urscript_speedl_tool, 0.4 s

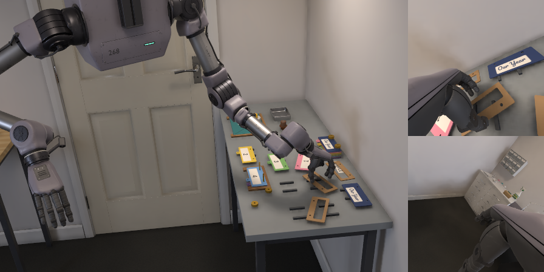R -449 681 982, 0 100 0, 53 0 -85, 96, tips 15 -12 123, 26 105 124, 5 106 125, -16 106 122, -40 102 103. L 356 877 1360, 0 100 0, -91 0 -41, 55, tips 15 -12 124, 24 -82 125, 5 -82 125, -11 -40 66, -27 -37 60. Base. Camera 1709, -4 45 89, 100 8 0

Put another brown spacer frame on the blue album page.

speedl(in_tool([0.000, 0.000, 0.000, 0.00, 0.00, 0.00]), a=5) # right
rq_move(0) # right
set_thumb([0.000, 0.000, 0.000]) # right
set_index([0.000, 0.000, 0.000]) # right
set_middle([0.000, 0.000, 0.000]) # right
set_ring([0.000, 0.000, 0.000]) # right
set_little([0.000, 0.000, 0.000]) # right
speedl(in_tool([-0.002, -0.001, 0.016, 0.00, 0.00, -0.01]), a=5) # left
rq_move(110) # left
set_thumb([0.000, -0.003, 0.000]) # left
set_index([0.000, 0.003, 0.000]) # left
set_middle([0.000, 0.000, 0.000]) # left
set_ring([0.000, 0.000, 0.000]) # left
set_little([0.000, 0.000, 0.000]) # left
set_base([0.000, 0.000, 0.000])
